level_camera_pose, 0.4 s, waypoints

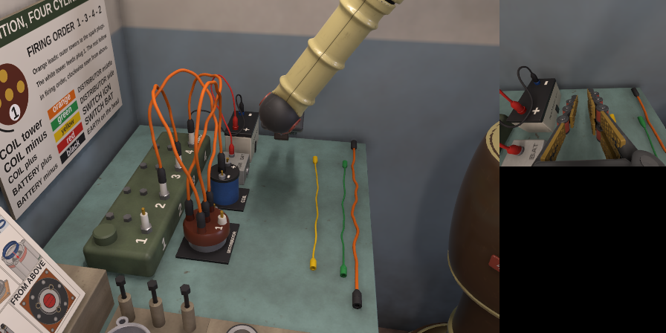R 90 561 1035, 12 55 83, 99 1 -14, 21. Base. Camera 1471, 0 55 83, 100 0 0
R522640509512555583599501486021 B500500500

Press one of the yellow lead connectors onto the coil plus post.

R533647506545580541567500426022
